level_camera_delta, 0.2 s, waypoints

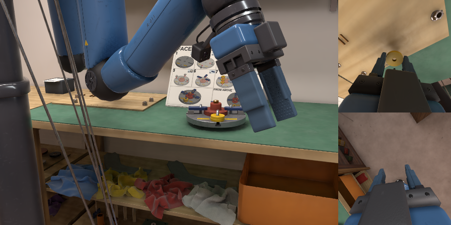R 139 112 395, 33 89 -31, -68 0 -73, 57. L -261 261 1378, 0 100 0, 46 0 -89, 47. Base. Camera 337, 0 26 97, 100 1 0

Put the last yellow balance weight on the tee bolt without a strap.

R500500500500500500500 L551492458499518499490 B500500500
